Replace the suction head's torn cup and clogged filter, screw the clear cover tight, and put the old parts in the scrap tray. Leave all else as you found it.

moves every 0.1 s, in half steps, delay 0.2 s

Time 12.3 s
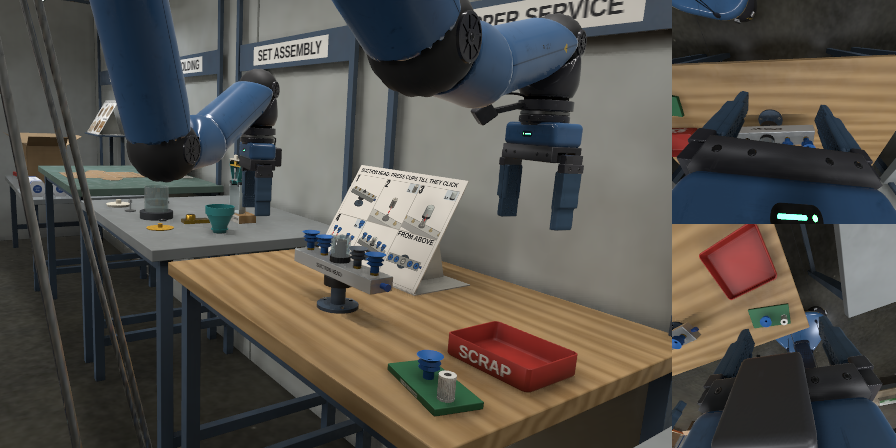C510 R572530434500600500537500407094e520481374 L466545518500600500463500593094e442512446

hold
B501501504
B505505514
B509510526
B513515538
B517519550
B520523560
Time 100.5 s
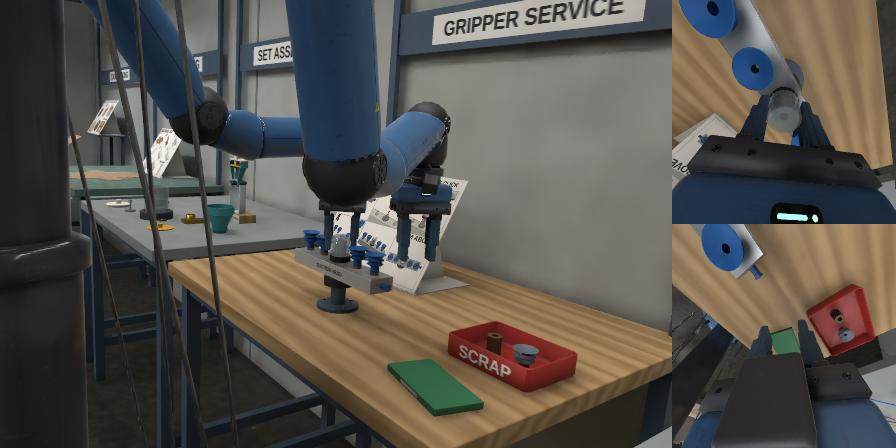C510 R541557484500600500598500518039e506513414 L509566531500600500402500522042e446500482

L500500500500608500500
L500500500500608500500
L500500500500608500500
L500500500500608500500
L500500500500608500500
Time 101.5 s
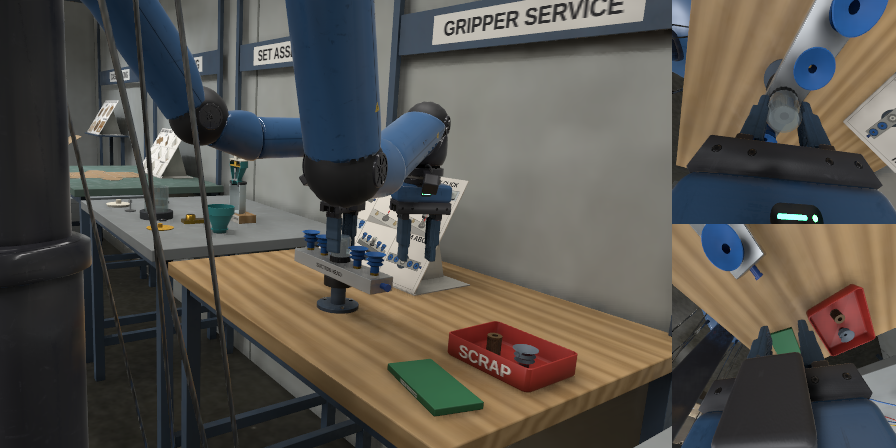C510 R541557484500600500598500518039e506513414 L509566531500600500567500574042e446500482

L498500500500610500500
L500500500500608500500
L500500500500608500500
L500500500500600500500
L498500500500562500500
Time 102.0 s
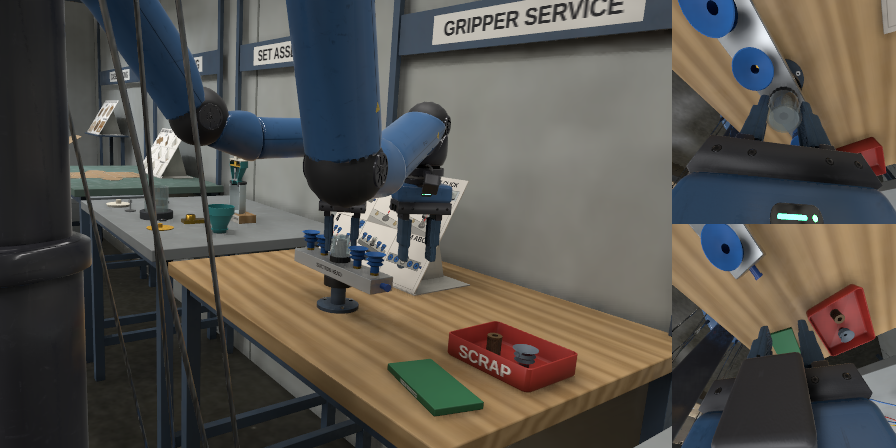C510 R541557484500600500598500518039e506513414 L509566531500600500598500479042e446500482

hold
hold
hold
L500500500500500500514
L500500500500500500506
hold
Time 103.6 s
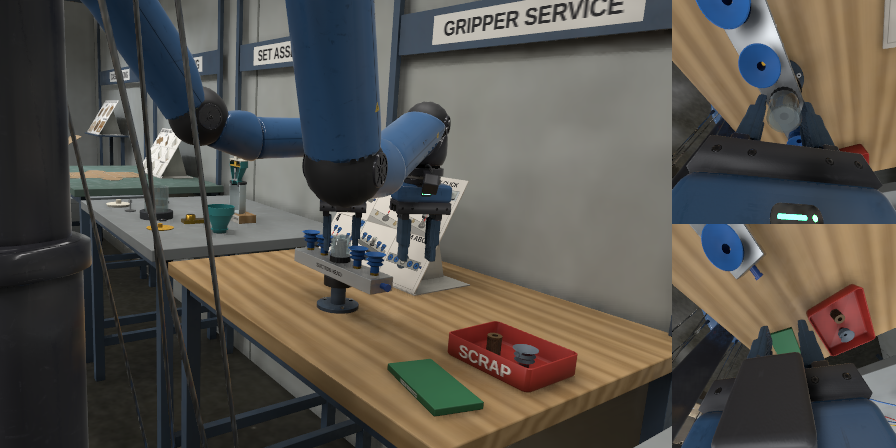C510 R541557484500600500598500518039e506513414 L509566531500600500600500510048e446500482

L500498498500412500500
L498498500500418500500
L498500500500450500500
L500500500
L500500500500498500500
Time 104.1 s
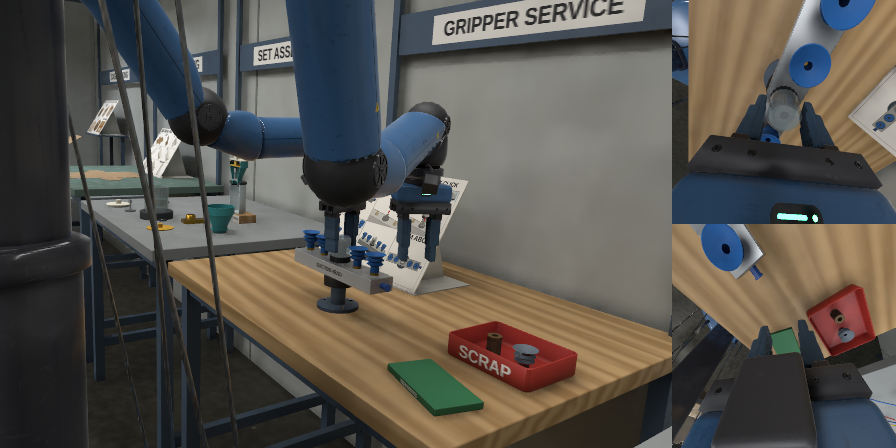C510 R541557484500600500598500518039e506513414 L509565531500600500560500580048e446500482

L500498500500500500482
hold
hold
hold
hold
hold
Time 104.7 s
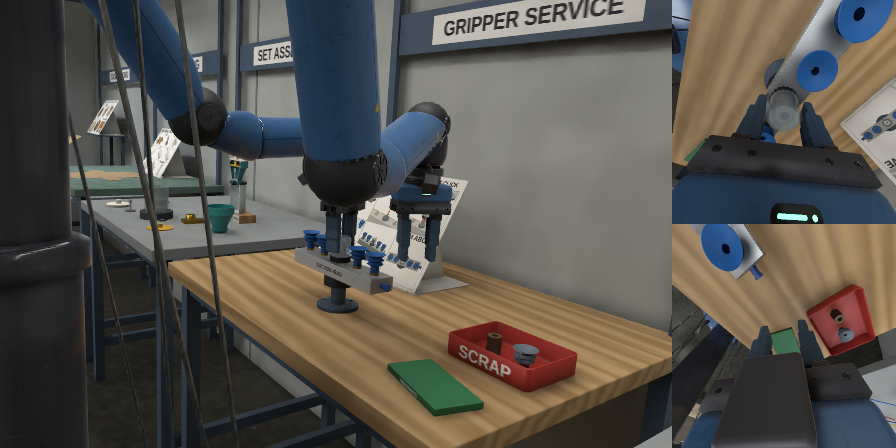C510 R541557484500600500598500518039e506513414 L509565531500600500554500584048e446500482

L500500500500506500500
L500500500500536500500
L500500500500566500500
L500500500500580500500
L500500500500582500500
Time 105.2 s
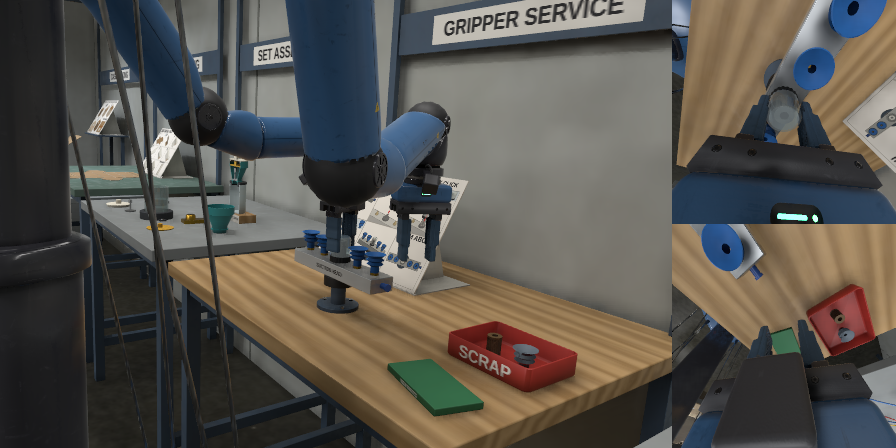C510 R541557484500600500598500518039e506513414 L509565531500600500564500577042e446500482

L500500500500582500500
L500500500500582500500
L498500500500582500500
L498500500500580500500
L498500500500562500500
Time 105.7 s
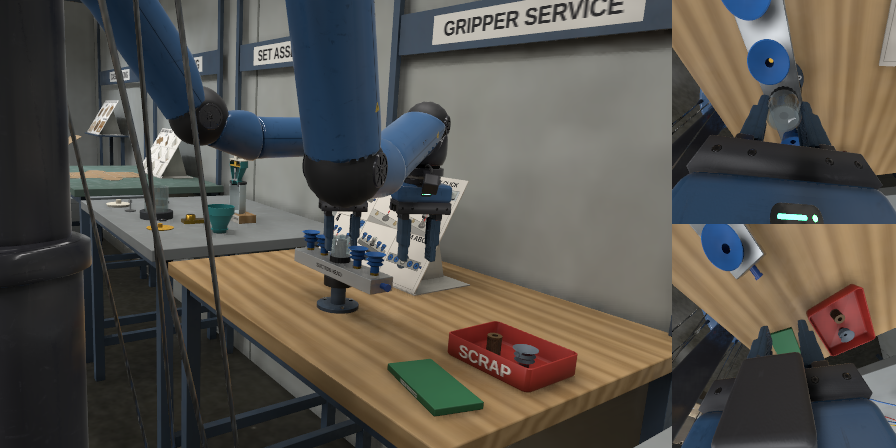C510 R541557484500600500598500518039e506513414 L509565531500600500600500510042e446500482

L498500500500544500500
L498500500500538500500
L499500498500536500500
L499500498500524500500
hold
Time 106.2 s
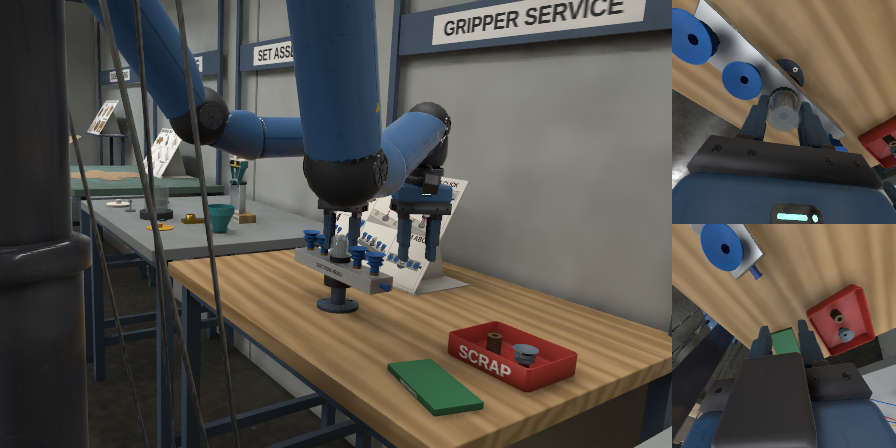C510 R542557484500600500598500518039e506513414 L509565531500600500591500458043e446500483

hold
L498500500500508500514
L498500500500508500508
hold
hold
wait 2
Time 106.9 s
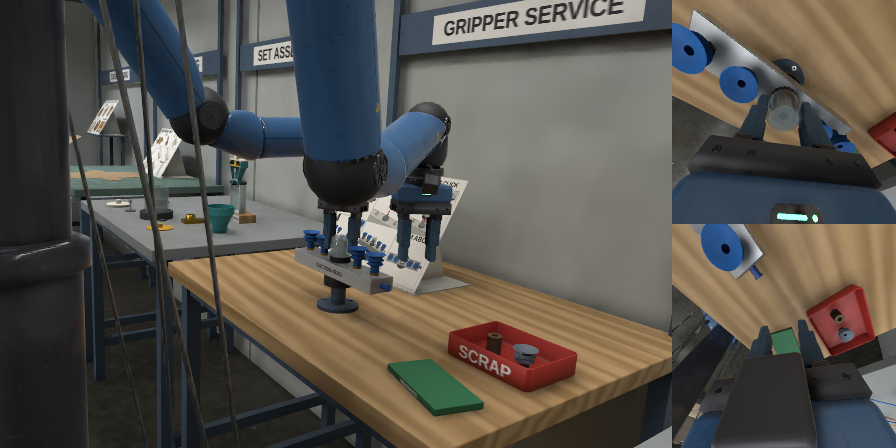C510 R541557484500600500598500518039e506513414 L509566531500600500587500451051e446500482

hold
hold
hold
hold
L500488500500496500511
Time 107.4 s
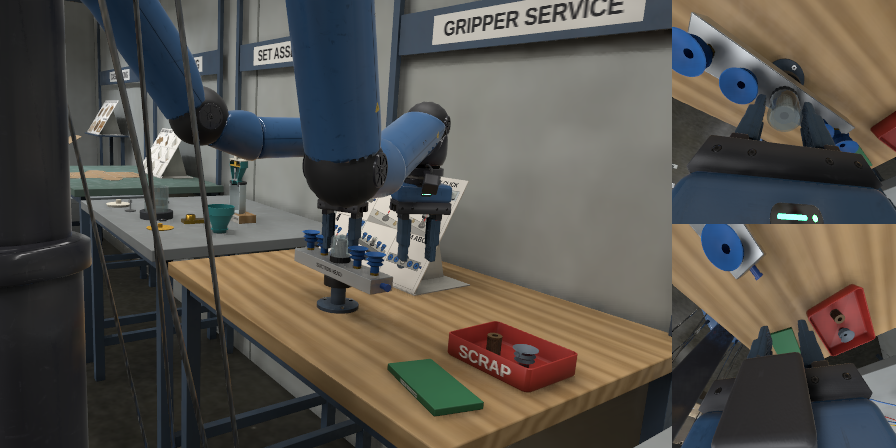C510 R541557484500600500598500518039e506513414 L509566531500600500586500449049e446500482

L500472500500492500500
L496452499500488500500
L489440502500486500500
L466446506500486500500
L440462510500486500500
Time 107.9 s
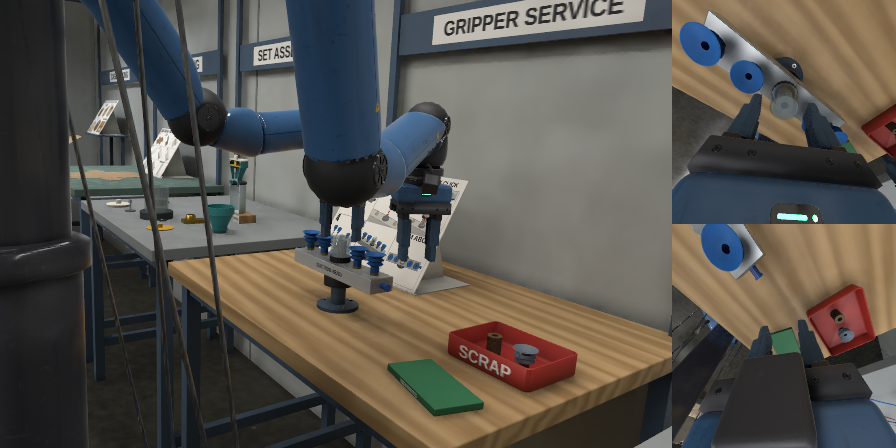C510 R541557484500600500598500518039e506513414 L508558531500600500589500455060e445501482

L422472516500486500500
L413476518500486502500
L420480515500486502500
L436484511500488500500
L455490507500488500500
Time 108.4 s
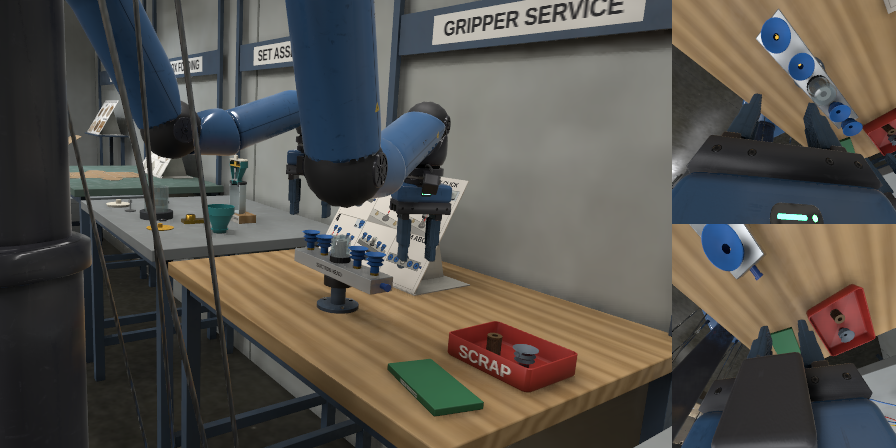C510 R541557484500600500598500518039e506513414 L490548534500600500595500467060e435506480

L474496504500490502500
L489498502
hold
hold
hold
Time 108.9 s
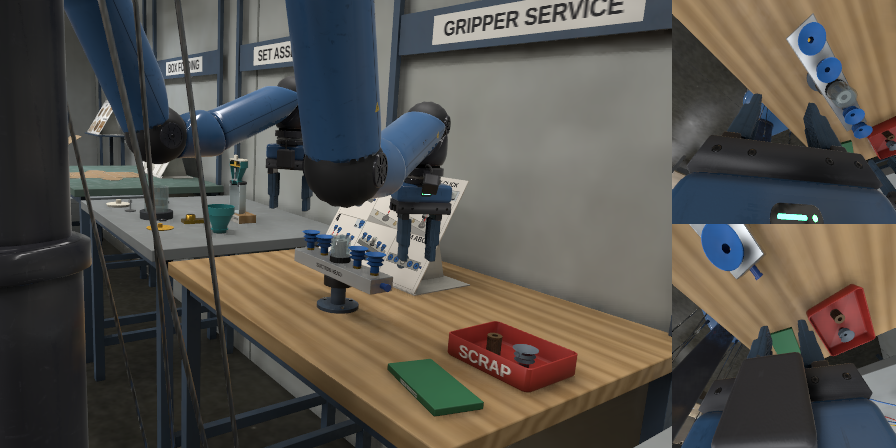C510 R541557484500600500598500518039e506513414 L481546536500600500597500475060e430508478

hold
hold
hold
hold
hold
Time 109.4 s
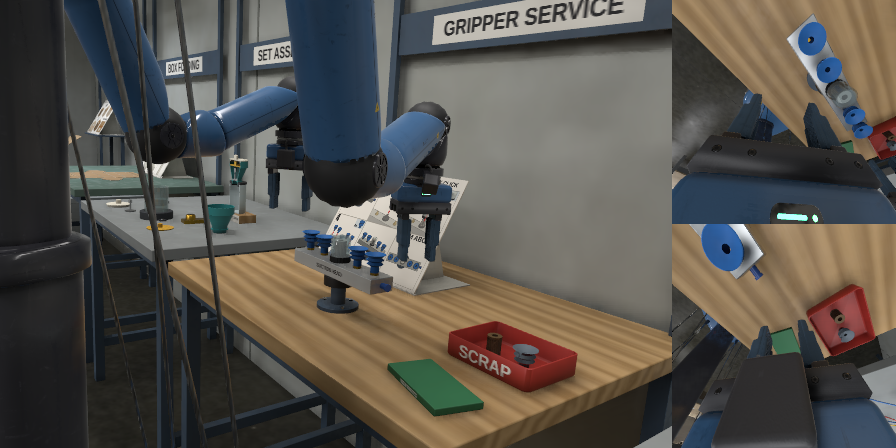C510 R541557484500600500598500518039e506513414 L481546536500600500597500475060e430508478

hold
hold
hold
hold
hold
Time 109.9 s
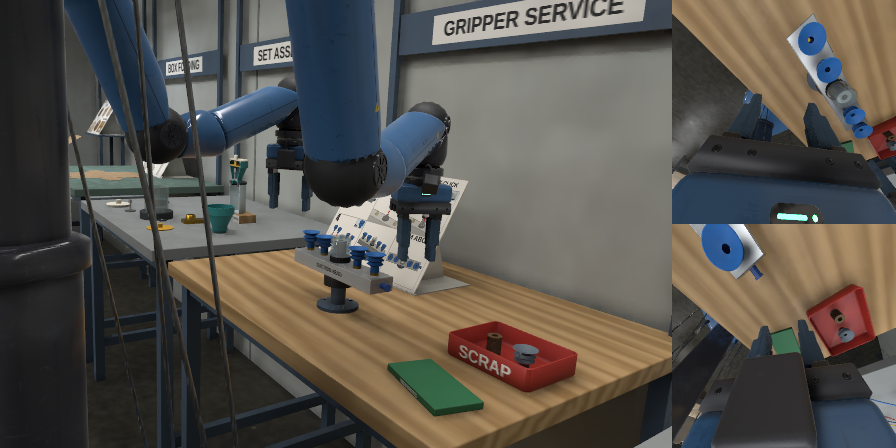C510 R541557484500600500598500518039e506513414 L481546536500600500597500475060e430508478

done
